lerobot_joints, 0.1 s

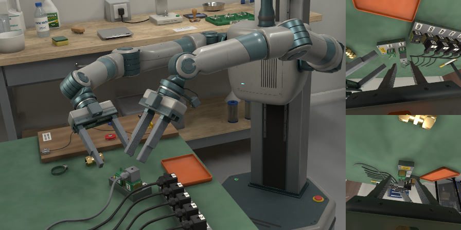R joints 95 21 -89 38 134 -62 -59, 896 -104 82, 31 74 -60, -92 39 0, 84. L joints 114 3 -122 50 -69 45 -154, 919 -13 121, 63 -23 -74, 34 94 0, 46. Torso joints 459. Camera 1762 660 667, -77 -51 -38, -52 85 -6
{"right_j1.pos": 95.0, "right_j2.pos": 20.7, "right_j3.pos": -89.3, "right_j4.pos": 37.8, "right_j5.pos": 134.5, "right_j6.pos": -62.5, "right_j7.pos": -59.2, "right_grip.pos": 66, "left_j1.pos": 113.7, "left_j2.pos": 3.0, "left_j3.pos": -122.3, "left_j4.pos": 49.9, "left_j5.pos": -69.4, "left_j6.pos": 44.6, "left_j7.pos": -154.2, "left_grip.pos": 36, "t1.pos": 459.3}

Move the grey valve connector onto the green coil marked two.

{"right_j1.pos": 92.6, "right_j2.pos": 17.1, "right_j3.pos": -88.2, "right_j4.pos": 33.3, "right_j5.pos": 134.2, "right_j6.pos": -62.3, "right_j7.pos": -61.7, "right_grip.pos": 66, "left_j1.pos": 111.4, "left_j2.pos": 2.0, "left_j3.pos": -122.1, "left_j4.pos": 47.1, "left_j5.pos": -69.6, "left_j6.pos": 44.0, "left_j7.pos": -155.5, "left_grip.pos": 36, "t1.pos": 459.2}
